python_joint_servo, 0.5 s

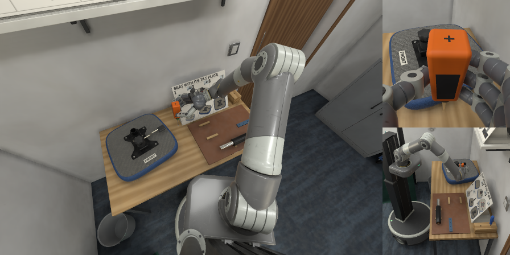R joints 8 49 17 100 33 80 -74, 538 288 273, -28 86 -42, 95 31 0, 36, tips 0 -30 175, 30 28 178, 0 29 178, -30 29 178. Torso joints 857. Base. Head 5 57. Camera 10 163 932, 54 5 -84, 9 -100 0
arm.servo_j([0.145, 0.849, 0.302, 1.739, 0.569, 1.398, -1.299])
arm.gripper.move(0.036)
arm.move_thumb(0.000, -0.030, 0.175)
arm.move_index(0.030, 0.028, 0.178)
arm.move_middle(0.000, 0.029, 0.178)
arm.move_ring(-0.030, 0.029, 0.178)
torso.move(0.857)
base.move(0.000, 0.000, 0.000)
head.move(0.088, 1.003)

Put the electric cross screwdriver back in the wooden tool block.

arm.servo_j([0.277, 0.838, 0.240, 1.705, 0.693, 1.373, -1.258])
arm.gripper.move(0.021)
arm.move_thumb(0.000, -0.004, 0.165)
arm.move_index(0.030, 0.012, 0.173)
arm.move_middle(0.000, 0.012, 0.173)
arm.move_ring(-0.030, 0.012, 0.173)
